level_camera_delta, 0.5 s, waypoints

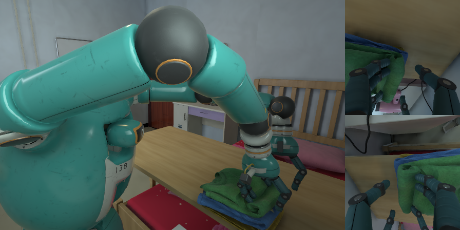R 249 346 446, 24 97 4, -69 14 71, 53, tips 0 -36 146, 12 34 147, -12 34 147. L 342 346 530, 0 97 -25, 82 -14 -55, 52, tips 0 36 146, 12 -34 147, -12 -34 147. Base. Camera 1273, 0 24 97, 100 -1 0

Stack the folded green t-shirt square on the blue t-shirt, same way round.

R507496494495500496500t500499500i500501499m500500500 L507497494496499495501t500500500i500499500m500499500 B500500500
